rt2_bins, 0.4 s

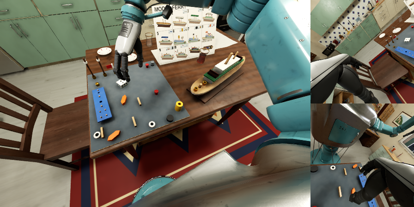R 522 -99 194, -1 -2 -100, -55 83 -1, 69, tips 15 4 125, 24 89 126, 7 89 125. L 417 380 400, 0 0 -100, -100 0 0, 96, tips 15 12 123, 21 -106 124, 4 -106 125. Base. Head -26 54. Camera 204 -31 438, 52 -25 -81, -43 -90 0

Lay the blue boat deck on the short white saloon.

0 128 128 128 128 128 128 70 128 128 128 128 128 128 128 128 128 128 128 128 128 128 128 0 128 128 128 128 128 128 128 128 128 152 178 115 128 128
